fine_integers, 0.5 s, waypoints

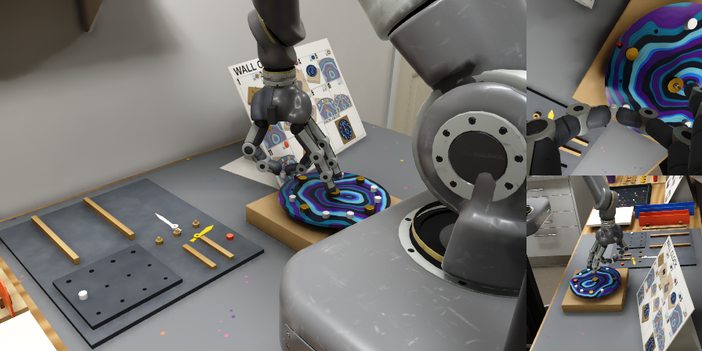R 540 -175 114, -5 -3 -100, -81 -58 5, 5, tips 0 -16 158, 30 97 176, 0 12 160, -30 95 176. Base. Camera -107 379 529, 71 -55 -44, -62 -79 -1
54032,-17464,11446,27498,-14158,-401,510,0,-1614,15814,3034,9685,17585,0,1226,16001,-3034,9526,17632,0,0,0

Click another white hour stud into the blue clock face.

54364,-20262,9938,27377,-14433,-366,0,0,-1220,15606,3034,9721,17572,0,689,15711,-3034,9487,17649,1,-7,2
